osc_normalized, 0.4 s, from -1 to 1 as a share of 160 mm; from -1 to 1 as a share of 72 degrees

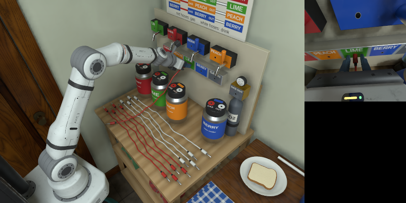R 820 -145 299, 78 -26 -57, -32 -95 -1, 30. Base. Camera -83 -614 966, 57 47 -67, 56 -82 -9

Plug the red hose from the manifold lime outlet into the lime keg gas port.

[-0.400, 0.139, 0.378, 0.034, -0.011, -0.034, 0.45, 0.000, 0.000, 0.000]
